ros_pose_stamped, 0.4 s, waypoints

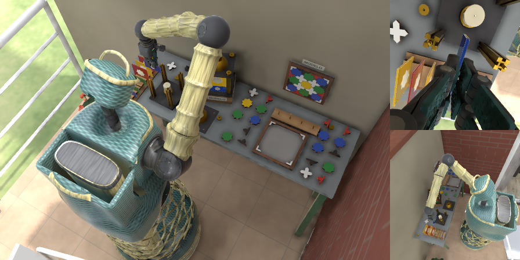R 516 180 204, 0 0 -100, -100 1 0, 3. Base. Camera -401 -694 1678, 40 29 -87, 49 -87 -6
pose: {position: {x: 0.5161, y: 0.1802, z: 0.2035}, orientation: {x: -0.702, y: 0.712, z: 0.002, w: 0.001}}
gripper: {position: 0.0031}
base: {forward: 0.0000, left: 0.0000, turn_left: 0.000}

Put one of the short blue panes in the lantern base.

pose: {position: {x: 0.5505, y: 0.1115, z: 0.2304}, orientation: {x: -0.698, y: 0.717, z: 0.002, w: 0.001}}
gripper: {position: 0.0005}
